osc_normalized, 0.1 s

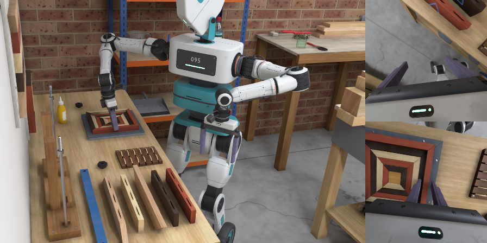R 270 -372 50, -13 12 -98, 66 75 0, 34. L 400 249 138, 0 0 -100, 0 -100 0, 128. Base. Camera 1782 768 957, -81 -41 -42, -47 88 6

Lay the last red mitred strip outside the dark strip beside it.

[0.006, 0.016, 0.070, -0.006, -0.006, -0.001, 0.47, 0.000, 0.000, 0.000, 0.000, 0.000, 0.000, -1.00, 0.000, 0.000, 0.000]
